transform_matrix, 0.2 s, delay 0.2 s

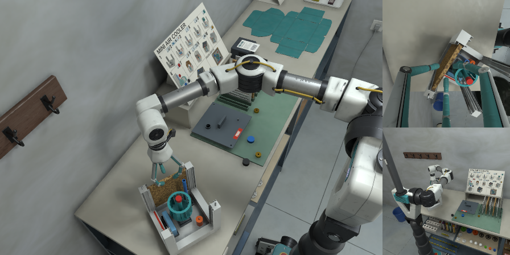R 587 110 211, -2 0 -100, -86 51 2, 41, tips 0 -27 200, 23 13 200, -23 13 200. Base. Camera 160 542 1217, 36 -52 -78, -87 -49 -7
matrix: -0.514 -0.857 -0.024 0.587 -0.858 0.514 0.005 0.110 0.008 0.023 -1.000 0.211; gripper: 0.041; thumb: 0.000 -0.027 0.200; index: 0.023 0.013 0.200; middle: -0.023 0.013 0.200
base: 0.000 0.000 0.000

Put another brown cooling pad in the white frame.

matrix: -0.323 -0.946 -0.023 0.587 -0.946 0.323 0.003 0.040 0.005 0.023 -1.000 0.240; gripper: 0.044; thumb: 0.000 -0.029 0.200; index: 0.024 0.014 0.200; middle: -0.024 0.014 0.200
